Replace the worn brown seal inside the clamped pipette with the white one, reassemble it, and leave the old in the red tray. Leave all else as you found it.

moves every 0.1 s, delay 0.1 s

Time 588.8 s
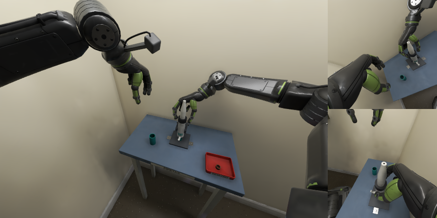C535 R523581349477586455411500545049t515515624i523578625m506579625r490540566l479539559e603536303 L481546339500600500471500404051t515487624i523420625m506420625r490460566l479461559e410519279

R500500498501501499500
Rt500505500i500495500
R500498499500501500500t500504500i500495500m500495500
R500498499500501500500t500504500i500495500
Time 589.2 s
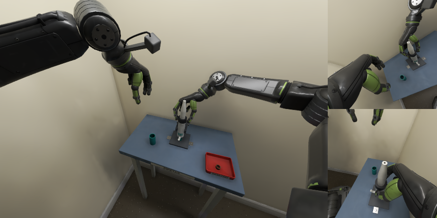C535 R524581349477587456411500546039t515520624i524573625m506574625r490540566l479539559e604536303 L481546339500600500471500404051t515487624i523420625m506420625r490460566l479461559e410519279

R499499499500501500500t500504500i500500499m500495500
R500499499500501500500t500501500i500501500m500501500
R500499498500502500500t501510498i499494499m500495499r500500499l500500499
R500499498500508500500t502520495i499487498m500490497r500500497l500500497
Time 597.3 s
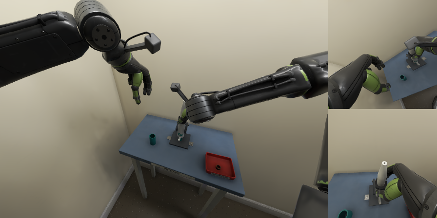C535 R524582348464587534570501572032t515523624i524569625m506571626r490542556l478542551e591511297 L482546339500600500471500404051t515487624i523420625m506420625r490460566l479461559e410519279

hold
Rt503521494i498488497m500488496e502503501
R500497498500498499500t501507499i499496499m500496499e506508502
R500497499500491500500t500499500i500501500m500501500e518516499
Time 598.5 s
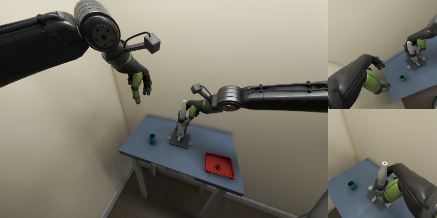C535 R524582349451587495492501600049t515514624i524578626m506579626r490541563l479539557e612523286 L481546339500600500471500404051t515487624i523420625m506420625r490460566l479461559e410519279

R500499502501474500500r500500502
R499499501501474500500r500500502
R499500500500474500500r500499501l501500501
R498499500500470499500r500499501
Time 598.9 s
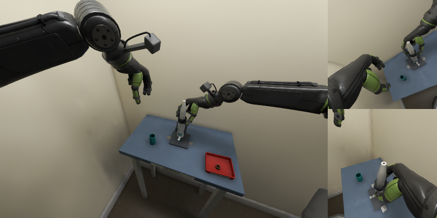C535 R524582349456587477455501589048t515515624i524578626m506579626r490541565l478539558e614530289 L481546339500600500471500404051t515487624i523420625m506420625r490460566l479461559e410519279

R497499501500465499500
R496499500500464501500
R496499500500470501500
R498498499500479501500
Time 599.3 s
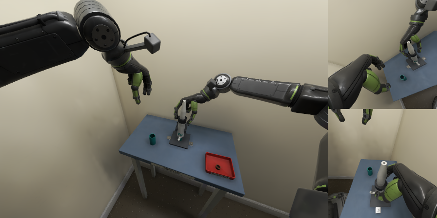C535 R524582349472587459418501557048t515515624i524578626m506579626r490540566l479539559e608536299 L481546339500600500471500404051t515487624i523420625m506420625r490460566l479461559e410519279

R499498498501490500500
hold
R499499498500500500500
R499499499
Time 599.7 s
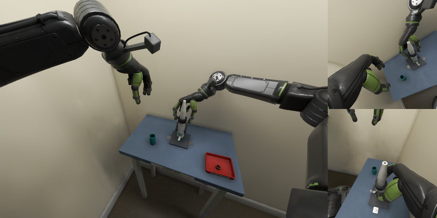C535 R524581349477587456411500546048t515515624i524578626m506579626r490540566l479539559e604537303 L481546339500600500471500404051t515487624i523420625m506420625r490460566l479461559e410519279

hold
Rt500505500i500494500m500494500
R500499499
R500499499500501499500t500505500i500494500m500494500
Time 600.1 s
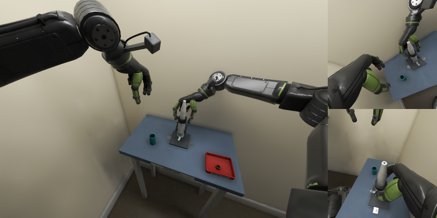C535 R523581349477587456411500546043t515517624i524575626m506576626r490540566l479539559e604537303 L481546339500600500471500404051t515487624i523420625m506420625r490460566l479461559e410519279

Rt500504500i500494500m500494500
R499499499500501500500t500504500i499499500m500494500
Rt500504500m500499499
R500499499500501500500t501508499i499494499m500495498
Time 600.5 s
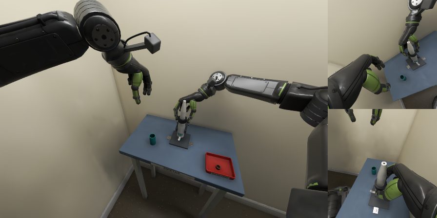C535 R523581350477587456412500547036t515521625i524572626m506571626r490540566l479539559e604537303 L481546339500600500471500404051t515487624i523420625m506420625r490460566l479461559e410519279

Rt502518495i499488497m500490496r500500497l500500498
R500499499501504500500t502527492i499483496m500485495
R500499498501511500500t502527492r500500497l501500497
R501498497500519500500t502528491i498484496m499485495r500500497
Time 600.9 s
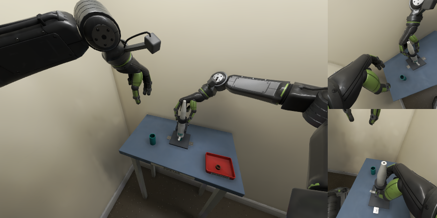C535 R524582350475587457414500551032t515523624i525570625m507570625r490540563l479539557e605537302 L481546339500600500471500404051t515487624i523420625m506420625r490460566l479461559e410519279

R502499497500529499500t503528491r500500497l501501498
R502499497500536499500r500500497l500500498e518482472
R501498496501534500500
R500498497501528501500r500501497l500500498
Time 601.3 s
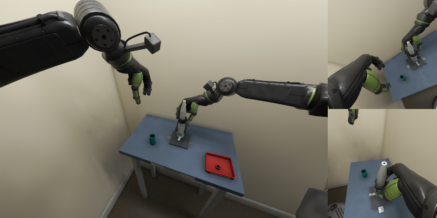C535 R524582349460587472445501583032t515523624i525570626m506570626r490540560l479540554e612533293 L481546339500600500471500404051t515487624i523420625m506420625r490460566l479461559e410519279

R499498497500523501500e494469485
R499498497500522500500
R499498497500522500500t504528491r499501498l500501498
R500498496500521500500e475460490
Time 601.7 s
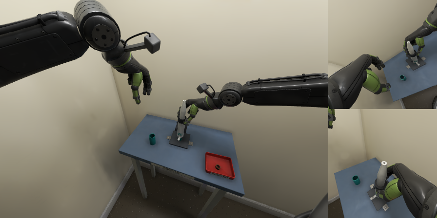C535 R523582349452587489477500597032t514523624i524570626m506570626r490541558l479540553e609519285 L481546339500600500471500404051t515487624i523420625m506420625r490460566l479461559e409519279

R499498496499520500500e487481495
R499498497499519500500r500502499l500501499e499501502
R499498497500520500500e504510507
R499498497501520500500e502510510
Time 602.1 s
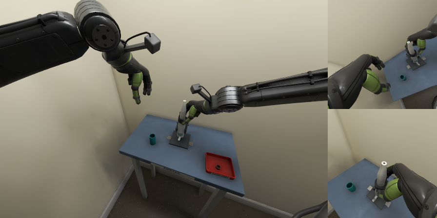C535 R524582349451587502506501600032t514523624i524570626m506570626r490542556l478541551e604509283 L481546339500600500471500404051t515487624i523420625m506420625r490460566l479461559e410519279

R498498497501528500500e494509518
R497498496500539500500e478502528
R497497496500539501500e469500531
R497497497501531500500e472503527
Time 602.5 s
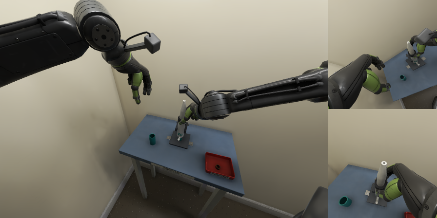C535 R524582348457587524550501586032t514523624i524570626m506570626r490543556l478542551e600512291 L481546339500600500471500404051t515487624i523420625m506420625r490460566l479461559e409519279

R498497498501520500500e482505519
hold
R499497499
R499497499500501500500
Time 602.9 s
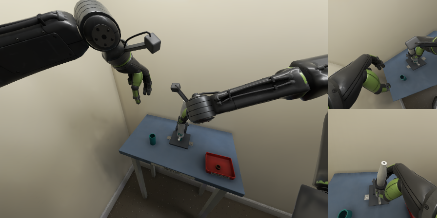C535 R524582348464587534569500572032t514523624i524570626m506570626r490543556l478542551e592513298 L482546339500600500471500404051t515487624i523420625m506420625r490460566l479461559e410519279

hold
hold
Rt503514497i499492498m500492498e503504502
R499497499500498500500t501500500i500499500m500499500
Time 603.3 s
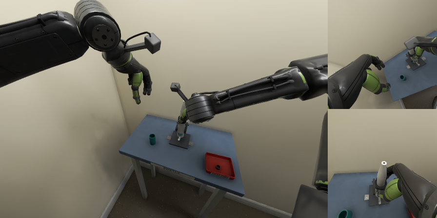C535 R524582348464587534570500572032t514523624i524570626m506570626r490543556l478542551e592513299 L482546339500600500471500404051t515487624i523420625m506420625r490460566l479461559e410519279

R500497500500491500500t500498500i500502500m500502500
R500498500500481500500t500496500i500504500m500504500
R501499501500468500500t501493499i500509499m500509499r500499502l500499501e543528481
R502501502499459500500t501493500m500508499r500496504l501497503e544527474
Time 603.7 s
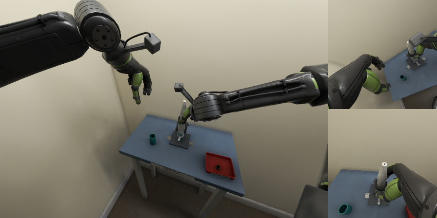C535 R524582349458587526553501585039t514519624i524573626m506574626r490543556l478542551e599517297 L482546339500600500471500404051t515487624i523420625m506420625r490460566l479461559e410519279

R502501502500461500500t501497500i500504500r500499505l501498505e529512475
R500499501500467500500m501500499r500499503
R499499501500471500500i499499500m501498500r500501505l500500502
R499499502500472500500l500500503e506505496
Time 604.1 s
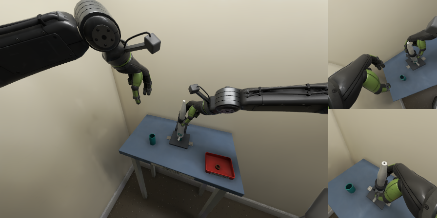C535 R523582349450587500502501600049t515515624i524579626m506580625r490541561l479539555e612524287 L481546339500600500471500404051t515487624i523420625m506420625r490460566l479461559e409519279

R500499502500473500500
R500499502501474500500r500500502l500500503
R499500501501474500500
R499499501500472499500r500499501
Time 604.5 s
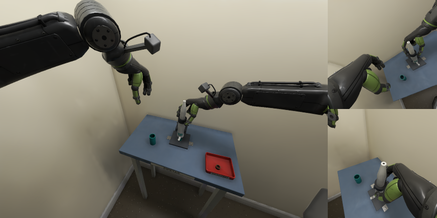C535 R524582350454587481463501593048t515515624i523578625m507578625r490541565l478539558e614529288 L481546339500600500471500404051t515487624i523420625m506420625r490460566l479461559e410519279

R498499501500467499500r500499501l501500501
R497499500500463500500
R496499499500466501500
R496498499501472501500
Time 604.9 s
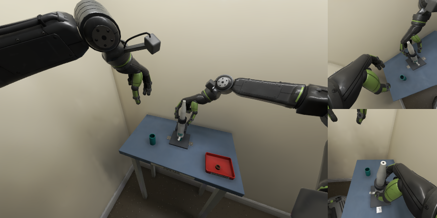C535 R524582350469587461423501564048t515515624i523578625m507578625r490540566l479539560e609536297 L481546339500600500471500404051t515487624i523420625m506420625r490460566l479461559e410519279

R498498499501483501500
R499499498500493500500
R500499498
hold
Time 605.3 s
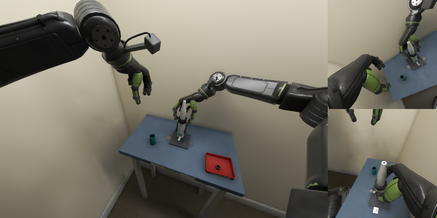C535 R523582349477587455411500546048t515515624i523578625m507578625r490540566l479539560e604537303 L481546339500600500471500404051t515487624i523420625m506420625r490460566l479461559e410519279

Rt500501500i500499500m500499500
Rt500505500i500495500m500495500
hold
R499499499501501500500t500504500i500495500m500495500
Rt500504500i500495500m500495500
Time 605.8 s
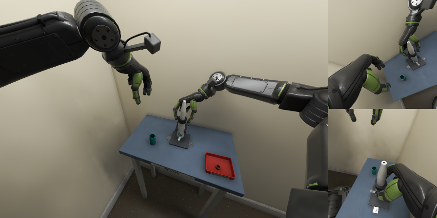C535 R524582349477587456411500546041t515518624i523574625m507574625r490540566l479539560e604537303 L481546339500600500471500404051t515487624i523420625m506420625r490460566l479461559e410519279

R500499499500501500500m500495500
Rt500503500i500501500m499500500
R500499498500501500500t500504500i500497500m500497499
R500499498500501500500t501515497i499492498m499492497r500500498l500500498
